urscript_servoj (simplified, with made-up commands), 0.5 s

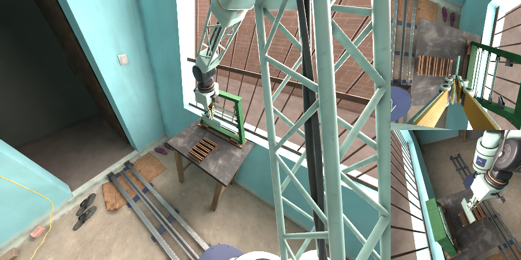R joints -23 33 106 -25 33 -16, 792 242 315, 26 -14 -96, 82 -48 29, 4. Torso joints 153. Base. Camera 62 224 848, 73 12 -68, 17 -99 0
servoj([-0.4059, 0.5747, 1.8446, -0.4372, 0.5810, -0.2857])
rq_move(249)
set_torso([0.153])
set_base([0.000, 0.000, 0.0000])

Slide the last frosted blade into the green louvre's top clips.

servoj([-0.4490, 0.5371, 1.8683, -1.0637, 0.6235, 0.2705])
rq_move(255)
set_base([0.000, 0.000, -0.0002])
